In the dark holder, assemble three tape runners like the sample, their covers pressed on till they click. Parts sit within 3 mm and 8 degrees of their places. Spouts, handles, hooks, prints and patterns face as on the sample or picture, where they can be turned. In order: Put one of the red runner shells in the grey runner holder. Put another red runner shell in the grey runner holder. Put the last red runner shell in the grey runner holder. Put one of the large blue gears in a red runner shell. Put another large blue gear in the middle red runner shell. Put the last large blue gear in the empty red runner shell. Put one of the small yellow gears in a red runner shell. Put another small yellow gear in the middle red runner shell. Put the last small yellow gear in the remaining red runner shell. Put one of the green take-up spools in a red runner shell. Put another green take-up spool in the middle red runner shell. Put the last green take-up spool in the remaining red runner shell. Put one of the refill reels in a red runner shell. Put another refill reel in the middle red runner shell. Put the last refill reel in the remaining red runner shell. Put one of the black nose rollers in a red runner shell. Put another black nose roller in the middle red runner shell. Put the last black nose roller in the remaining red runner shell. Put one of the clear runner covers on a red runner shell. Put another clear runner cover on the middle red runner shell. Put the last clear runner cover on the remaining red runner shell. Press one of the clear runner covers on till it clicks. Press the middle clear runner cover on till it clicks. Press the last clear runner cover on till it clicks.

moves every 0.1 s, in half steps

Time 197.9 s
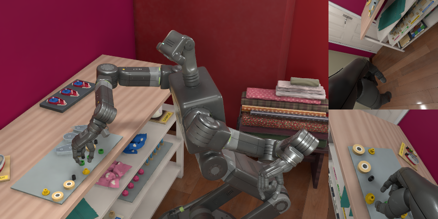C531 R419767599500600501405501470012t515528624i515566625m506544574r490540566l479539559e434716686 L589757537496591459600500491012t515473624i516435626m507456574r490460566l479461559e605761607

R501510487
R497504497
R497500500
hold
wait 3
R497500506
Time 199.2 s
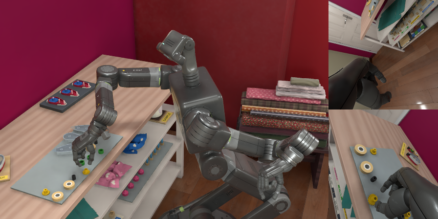C531 R419769598500600500405500470012t515528624i515566625m506544574r490540566l479539559e435717685 L589757537496591459600500491012t515473624i516435626m507456574r490460566l479461559e605761607

R499522501
R499524501
R499526501
R499522501
R499516501
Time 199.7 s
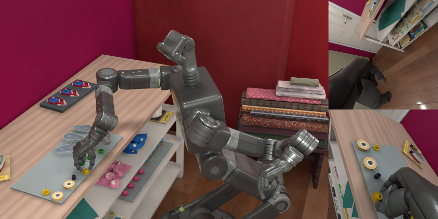C531 R419775598500600500405500470012t515528624i515566625m506544574r490540566l479539559e434721685 L589757537496591459600500491012t515473624i516435626m507456574r490460566l479461559e605761607

R499510501
hold
hold
hold
Rt500505500i500496500
hold
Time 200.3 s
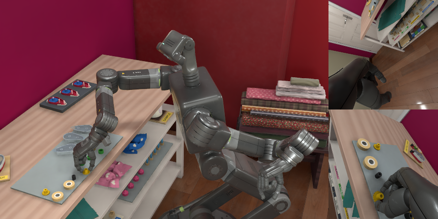C531 R419775598500600500405500470008t515530624i515564625m506544574r490540566l479539559e434721685 L589757537496591459600500491012t515473624i516435626m507456574r490460566l479461559e605761607

Rt500505500i500496500
Rt500504500i500496500
Rt500504500i500496500
Rt500504500i501496500
Rt500503499i500497499
Rt501505498i501495498m500500497r500500497l500501498
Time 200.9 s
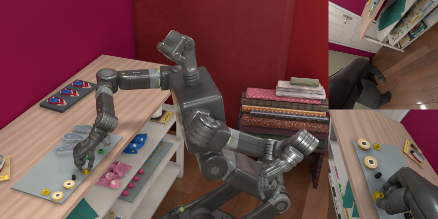C531 R419775598500600500405500470002t515534625i516560626m506544574r490540566l479539559e434721685 L589757537496591459600500491012t515473624i516435626m507456574r490460566l479461559e605761607

R496494502l501500497
R496486502t501507498i501493498m500500497r500500497l501501497
R497472503i501494499m500500497r500500497l501501498
R497458506m500500497l500501498e500472506
R491450519e500466518
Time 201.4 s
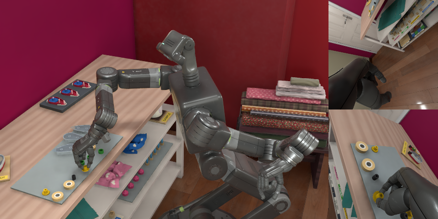C531 R419770598500600500405500470002t515535624i516560626m507544569r490541561l479540555e434718685 L589757537496591459600500491012t515473624i516435626m507456574r490460566l479461559e605761607

R481452539500504500500i501493498m500500497r500501498l500501499
R471462565
R462476587500506500500
R455488602500506500500e500496596
R452498610500506500500e506496604
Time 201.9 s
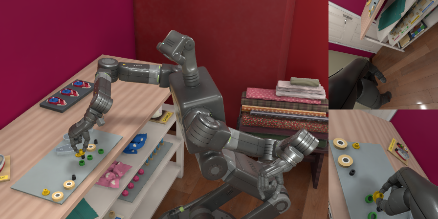C531 R412762615500600500403500474002t515535624i516559626m507544566r490541559l479541554e434714702 L589757537496591459600500491012t515473624i516435626m507456574r490460566l479461559e605761607

R451500612500506500500
R451500612501506499500
R452500610501506499500
R452502610e529506593
R452500610500506500500e535504593
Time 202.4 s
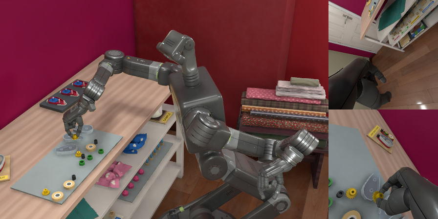C531 R400762644500600500402500478002t515535624i516559626m507544566r490541559l479541554e439716727 L589757537496591459600500491012t515473624i516435626m507456574r490460566l479461559e605761607

R452498610500506500500e537504584
R452500610500506500500e540508579
R451500609500506500500e542506573
R451500609500506500500
R452502610500506500500
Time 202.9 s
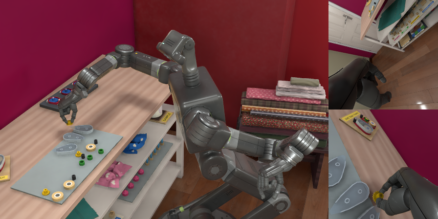C531 R389762672500600500401500484002t515535624i516559626m507544566r490541559l479541554e449717747 L589757537496591459600500491012t515473624i516435626m507456574r490460566l479461559e605761607

R451500609500506500500
R452500607500506500500
R452500607500506500500
R452500610500506500500e530502532
R452500607501506501500e524500524
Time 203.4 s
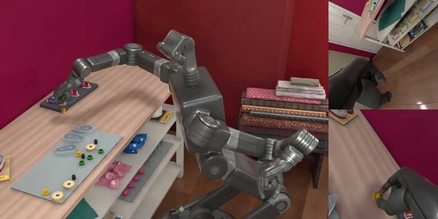C531 R377762700500600499401500489002t515535624i516559626m507544566r490541559l479541554e458720757 L589757537496591459600500491012t515473624i516435626m507456574r490460566l479461559e605761607

R451500609501506501500e522498520
R453500606500506500500
R453504606500506500500
R457508599500506500500
R463508583501506501500
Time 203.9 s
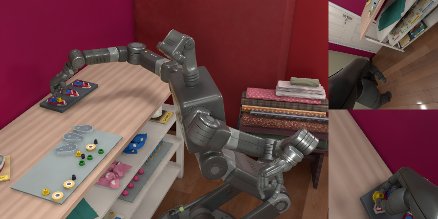C531 R366763728500600499400500494002t515535624i516559626m507544566r490541559l479541554e462721760 L589757537496591459600500491012t515473624i516435626m507456574r490460566l479461559e605761607

R473506557
R483504531
R492502512500502500500
hold
hold
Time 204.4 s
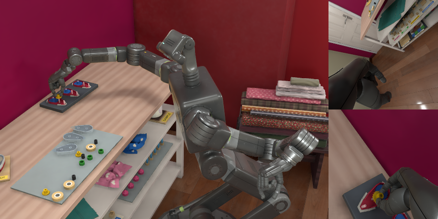C531 R362765736500600499400500496002t515535624i516559626m507544566r490541559l479541554e461722760 L589757537496591459600500491012t515473624i516435626m507456574r490460566l479461559e605761607

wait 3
R498498496
hold
hold
R498498496
hold
hold
R499502499
R499506499
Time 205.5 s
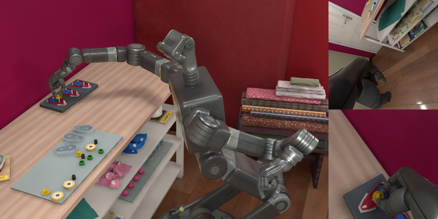C531 R362764736500600500400500496002t515535624i516559626m507544566r490541559l479541554e461722760 L589757537496591459600500491012t515473624i516435626m507456574r490460566l479461559e605761607

R500508500
R501508499
R500510497
R499510499
R499514499
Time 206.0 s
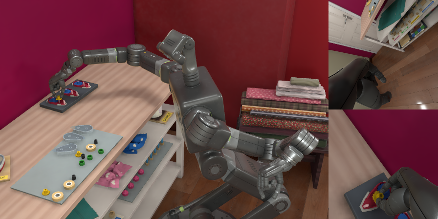C531 R362767736500600500400500496002t515535624i516559626m507544566r490541559l479541554e461723760 L589757537496591459600500491012t515473624i516435626m507456574r490460566l479461559e605761607

R499516499
R499518499
R499518499
R500516497
R498510496
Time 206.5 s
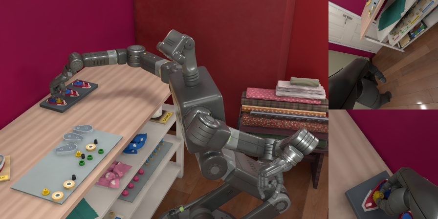C531 R362771736500600500400500496001t515535624i516559626m507544566r490541559l479541554e461724760 L589757537496591459600500491012t515473624i516435626m507456574r490460566l479461559e605761607

R497504497
hold
hold
hold
Rt500503500i500496499
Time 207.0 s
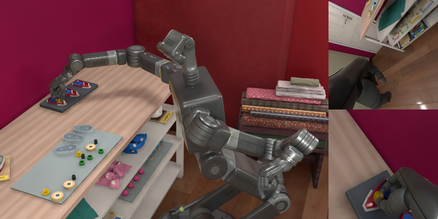C531 R362772736500600500400500496001t515535624i516559626m507544566r490541559l479541554e461724760 L589757537496591459600500491012t515473624i516435626m507456574r490460566l479461559e605761607

Rt500501500i500499500
Rt500499500i500501500
Rt500499500i500502500
Rt500498500i500503500
Rt500497500i500503500
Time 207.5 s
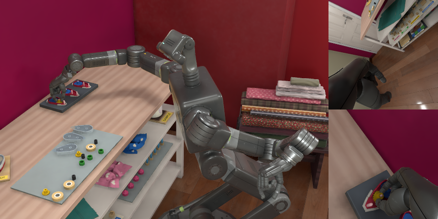C531 R362772736500600500400500496004t515533625i516562626m507544566r490541559l479541554e461724760 L589757537496591459600500491012t515473624i516435626m507456574r490460566l479461559e605761607

Rt500495500i499504500m500500502r500500502l500500502
Rt500494500m500500505r500498503l500499504
Rt500494500m500500505r500498503
Rt499494500m500500505r500499503l501499503
R501496499i500499499l500500501
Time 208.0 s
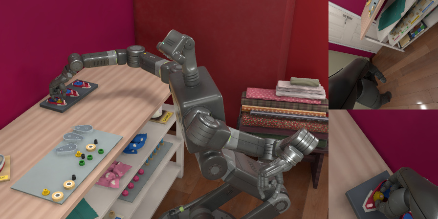C531 R362772736500600500400500496010t516530624i515566626m507544572r490540563l479540558e461724760 L589757537496591459600500491012t515473624i516435626m507456574r490460566l479461559e605761607

R501486499t499495500r500500502l500500501
R500474497t499494501i500501500m499500501r500500502
R500462494t499498500i500501500e500482500
R505462480t500502500r500501501l500499501
R513468461t500503500
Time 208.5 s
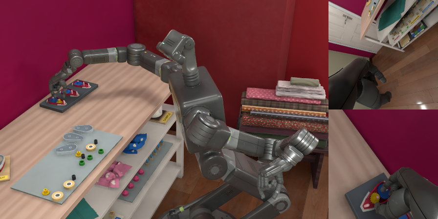C531 R363765735500600499400500496014t515525624i515565625m506544574r490540566l478539559e462721760 L589757537496591459600500491012t515473624i516435626m507456574r490460566l479461559e605761607

R522480436
R531490418
R536496403
R540498396e488492489
R542500393e482492484
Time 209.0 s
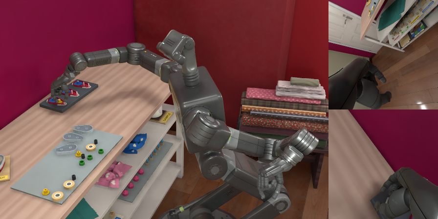C531 R371763714500600500400500496012t515527624i515565625m506544574r490540566l478539560e461720760 L589757537496591459600500491012t515473624i516435626m507456574r490460566l479461559e605761607

R542500393e479488478
R541500394
R540498396
R542502396
R541500394
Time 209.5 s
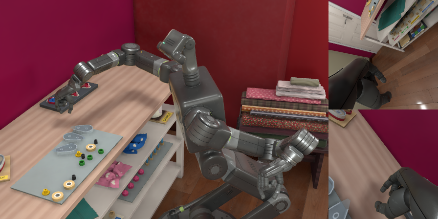C531 R382763688499600500400499496012t515527624i515565625m506544574r490540566l478539560e454719753 L589757537496591459600500491012t515473624i516435626m507456574r490460566l479461559e605761607

R541500394501500499500e459490447
R541500394e459486441
R541500394e460486437
R540498396
R541502397
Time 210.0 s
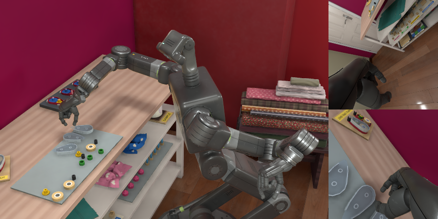C531 R393763661500600500400500496012t515527624i515565625m506544574r490540566l478539560e443716737 L589757537496591459600500491012t515473624i516435626m507456574r490460566l479461559e605761607

R541502397
R541506397e468494415
R538510397e472496411
R536516406e478498416
R531522420
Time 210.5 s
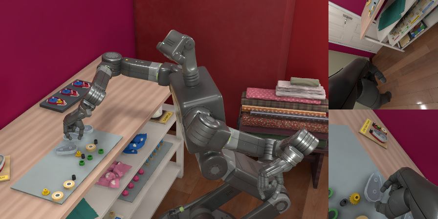C531 R403765635500600500400500496012t515527624i515565625m506544574r490540566l478539560e435715716 L589757537496591459600500491012t515473624i516435626m507456574r490460566l479461559e605761607

R521518444
R511514470
R504508487
hold
hold
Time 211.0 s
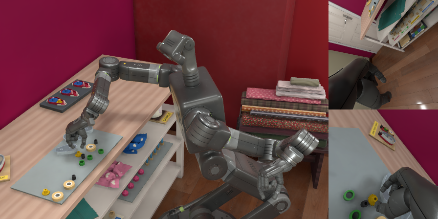C531 R406768627500600500400500496012t515527624i515565625m506544574r490540566l478539560e434717708 L589757537496591459600500491012t515473624i516435626m507456574r490460566l479461559e605761607

hold
hold
R499500501
R499502504
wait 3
R497506500
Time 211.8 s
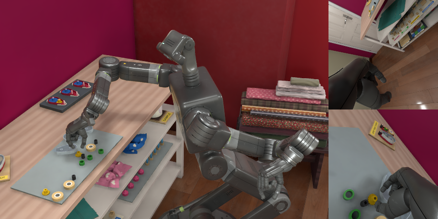C531 R406768627500600500400500496012t515527624i515565625m506544574r490540566l478539560e434717708 L589757537496591459600500491012t515473624i516435626m507456574r490460566l479461559e605761607

R497514500
R499522501
R499524501500498500500
R499524501
R499522501
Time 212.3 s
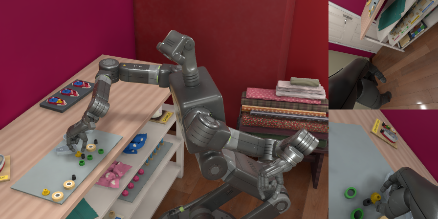C531 R406773627500600500400500495012t515527624i515565625m506544574r490540566l478539560e434720708 L589757537496591459600500491012t515473624i516435626m507456574r490460566l479461559e605761607

R497516500
R497510500
hold
hold
hold
Rt500504500i500496500
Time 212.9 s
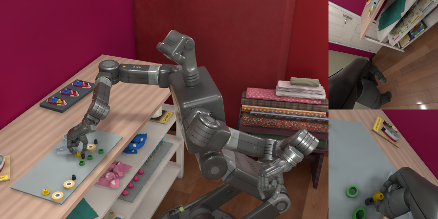C531 R406775627500600500400500495012t515527624i515565625m506544574r490540566l478539560e434721708 L589757537496591459600500491012t515473624i516435626m507456574r490460566l479461559e605761607

hold
Rt500504500i500496500
Rt500504500i500496500
Rt500504500i500496500
Rt500504500i501495500
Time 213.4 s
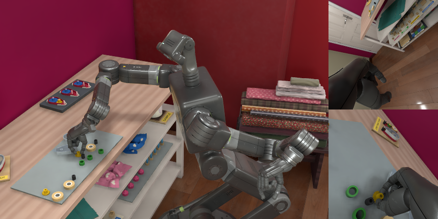C531 R406775627500600500400500495004t515533624i516560626m506544574r490540566l478539560e434721708 L589757537496591459600500491012t515473624i516435626m507456574r490460566l479461559e605761607

Rt500501499i500498499
Rt501505498i501495498m500500498r500500498l501501498
R499496501m501500497r500500497
R499486501t501506499i501495499l501500497
R497470503m500500497r500500497l500500498
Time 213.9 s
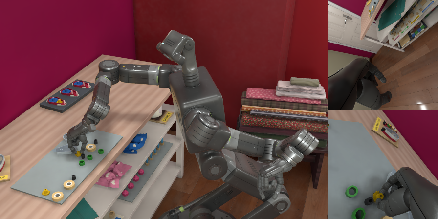C531 R406774627500600500400500495002t515534624i516559625m507544571r490540563l479539558e434721708 L589757537496591459600500491012t515473624i516435626m507456574r490460566l479461559e605761607

R496458504m500500497r500500497l500500498e502472504
R493452520m500500497l500500498
R488452540
R482462568m500500498r499501498l500501498
R474476592
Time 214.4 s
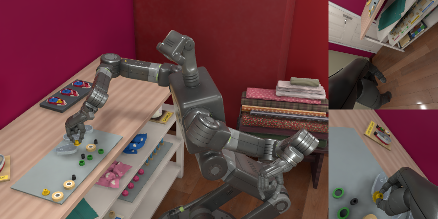C531 R404763635500600500400500495002t515534624i516559626m507544567r490541560l479540554e435715716 L589757537496591459600500491012t515473624i516435626m507456574r490460566l479461559e605761607

R471490608e530498599
R469496615e538498604
R469500615
R469500615
R468500614
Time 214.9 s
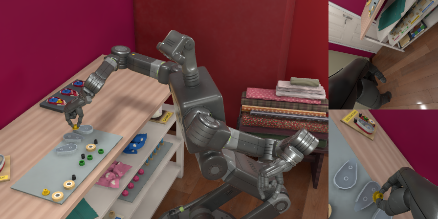C531 R398762663500600500400500495002t515534624i516559626m507544567r490541559l478541554e445716741 L589757537496591459600500491012t515473624i516435626m507456574r490460566l479461559e605761607

R469500612
R469502612e558506573
R468500614e557504565
R468498616e560506562
R471500613e557512554
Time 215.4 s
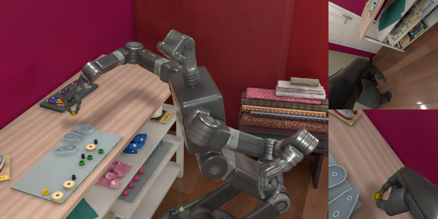C531 R390762693500600500400500495002t515534624i516559626m507544567r490541559l478541554e460719759 L589757537496591459600500491012t515473624i516435626m507456574r490460566l479461559e605761607

R468500614e553508545
R469500612e547508537
R469500612500502500500e544506532
R469500612e537504525
R469498612
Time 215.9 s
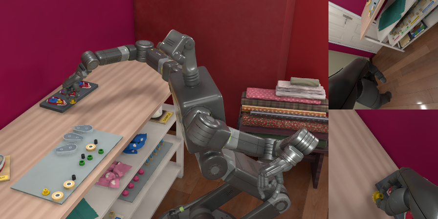C531 R383762722500600500400500496002t515534624i516559626m507544567r490541559l478541554e472720768 L589757537496591459600500491012t515473624i516435626m507456574r490460566l479461559e605761607

R471502613
R469500612
R469504612
R473506599
R478506585
